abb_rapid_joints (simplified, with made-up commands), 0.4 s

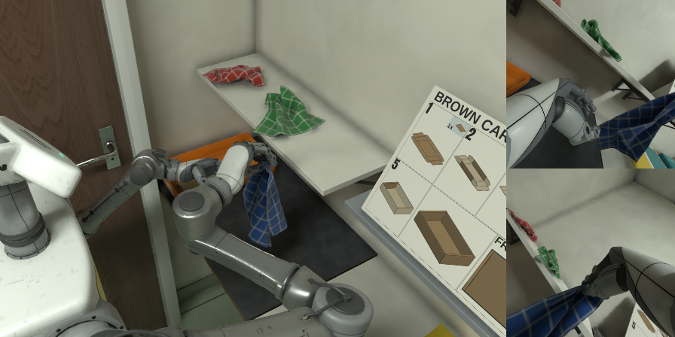R joints 74 24 -79 128 -21 -95 70, 554 112 410, 85 13 -50, 41 42 81, 0, tips 17 43 136, 26 56 136, 6 54 135, -11 52 132. L joints -5 27 10 134 63 -54 58, 536 263 225, 28 -93 -25, -96 -28 -1, 29, tips 15 -29 134, 25 -73 135, 6 -75 135, -11 -76 131. Torso joints 736. Base. Camera 96 -624 1108, 39 67 -64, 86 -51 -1
T_ROB_R: MoveAbsJ [73.7,24.5,-78.9,127.7,-20.7,-95.2,70.0], v10, fine, tool0;
T_ROB_R: g_MoveTo 0.0;
T_ROB_R: Set_thumb [17.1,42.9,136.1];
T_ROB_R: Set_index [25.7,55.6,136.1];
T_ROB_R: Set_middle [6.3,54.1,135.4];
T_ROB_R: Set_ring [-11.2,51.7,131.6];
T_ROB_L: MoveAbsJ [-4.9,26.6,10.3,133.6,63.5,-53.5,58.0], v10, fine, tool0;
T_ROB_L: g_MoveTo 28.9;
T_ROB_L: Set_thumb [15.1,-28.9,133.6];
T_ROB_L: Set_index [24.6,-73.4,134.8];
T_ROB_L: Set_middle [6.3,-74.6,134.7];
T_ROB_L: Set_ring [-11.4,-75.8,131.2];
Set_torso [736.1];
Set_base [0.0,0.0,0.0];

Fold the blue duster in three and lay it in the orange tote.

T_ROB_R: MoveAbsJ [73.8,24.5,-78.8,127.9,-20.6,-95.3,69.9], v10, fine, tool0;
T_ROB_R: g_MoveTo 0.5;
T_ROB_R: Set_thumb [20.0,63.3,129.0];
T_ROB_R: Set_index [22.4,43.4,132.1];
T_ROB_R: Set_middle [6.6,49.9,133.5];
T_ROB_R: Set_ring [-11.2,52.0,131.6];
T_ROB_L: MoveAbsJ [0.7,31.2,8.9,128.3,79.4,-55.9,50.8], v100, fine, tool0;
T_ROB_L: g_MoveTo 32.9;
T_ROB_L: Set_thumb [14.4,-26.3,134.0];
T_ROB_L: Set_index [24.9,-75.5,135.1];
T_ROB_L: Set_middle [7.1,-75.9,135.2];
Set_torso [735.1];
Set_base [0.0,-0.2,0.0];
